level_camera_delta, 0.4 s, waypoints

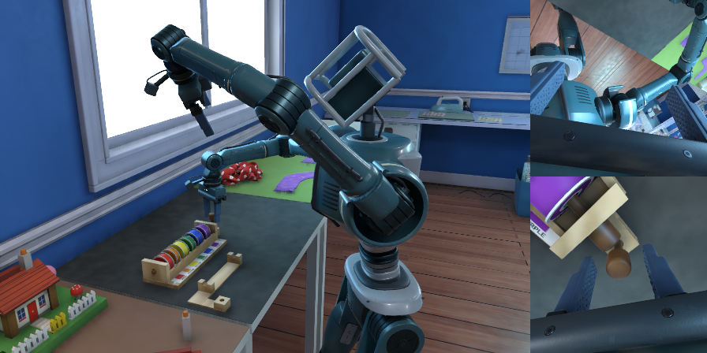R -196 617 1446, -3 100 -1, -66 -2 75, 51. L -145 183 1059, 28 83 49, -15 -46 87, 110. Base. Camera 694, 0 31 95, 100 1 0

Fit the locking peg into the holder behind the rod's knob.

R512444505 L500500500 B500500500
